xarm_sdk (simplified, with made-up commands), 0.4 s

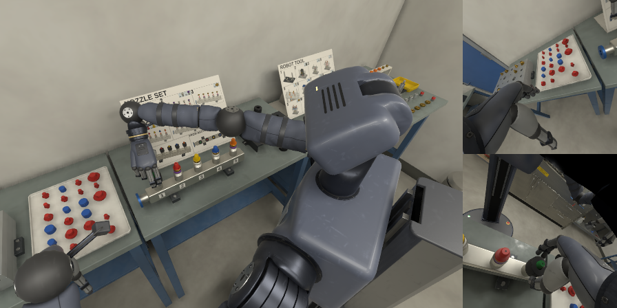R 568 56 125, -1 0 -100, -81 58 1, 48, tips 15 15 124, 24 78 126, 6 79 125, -10 40 66, -21 39 60. L 471 389 168, 0 0 -100, -100 0 0, 96, tips 15 12 123, 21 -106 124, 4 -106 125, -13 -107 122, -28 -104 102. Base. Camera 56 359 761, 39 -60 -70, -83 -56 1
right.set_servo_cartesian([567.8, 56.0, 125.2, 179.6, 0.0, -125.7])
right.set_gripper_position(429)
right.move_thumb(15.1, 15.0, 124.2)
right.move_index(24.1, 78.4, 125.8)
right.move_middle(6.4, 78.5, 125.5)
right.move_ring(-9.9, 40.2, 65.6)
right.move_little(-21.4, 38.9, 59.7)
left.set_servo_cartesian([470.6, 389.4, 168.0, 180.0, 0.0, -90.0])
left.set_gripper_position(850)
left.move_thumb(15.0, 12.0, 123.1)
left.move_index(21.1, -105.7, 124.2)
left.move_middle(4.0, -106.2, 125.3)
left.move_ring(-12.6, -106.9, 121.5)
left.move_little(-28.2, -104.4, 102.2)
base.move(0.0, 0.0, 0.0)

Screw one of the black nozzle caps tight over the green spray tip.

right.set_servo_cartesian([568.3, 56.3, 124.9, 180.1, -0.2, -126.2])
right.set_gripper_position(347)
right.move_thumb(15.1, 20.0, 124.2)
right.move_index(24.1, 72.4, 125.9)
right.move_middle(6.4, 73.5, 125.5)
right.move_little(-21.3, 38.6, 58.9)
left.set_servo_cartesian([470.7, 389.2, 168.0, 180.0, 0.0, -90.0])
